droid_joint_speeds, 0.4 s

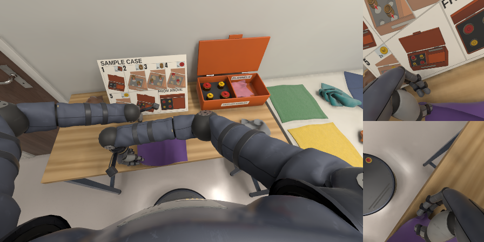R joints 55 -16 -95 70 56 -84 -1, 332 154 884, 0 -61 -79, 1 79 -61, 16, tips 15 32 124, 24 61 125, 6 64 126, -10 40 61, -21 40 55. L joints 75 32 -114 95 35 -64 103, 544 152 884, -7 0 -100, -97 -25 7, 18, tips 15 -31 124, 25 -62 126, 7 -65 126, -10 -40 63, -21 -40 57. Torso joints 829. Base. Head -8 58. Camera 118 -9 1526, 52 -7 -85, -14 -99 0

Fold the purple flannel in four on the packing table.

[0.00, -0.03, 0.00, -0.04, 0.00, 0.00, -0.01, 0.70, 0.000, 0.006, 0.000, 0.000, 0.005, 0.001, 0.000, -0.002, 0.000, 0.000, 0.001, 0.006, -0.002, 0.001, 0.005, -0.01, 0.02, 0.00, -0.01, -0.01, 0.02, -0.01, 0.69, 0.000, -0.004, -0.001, -0.003, 0.001, 0.000, 0.000, 0.004, 0.001, 0.000, 0.000, 0.003, 0.000, 0.000, 0.000, 0.000, 0.000, 0.000, 0.000, 0.00, 0.00]
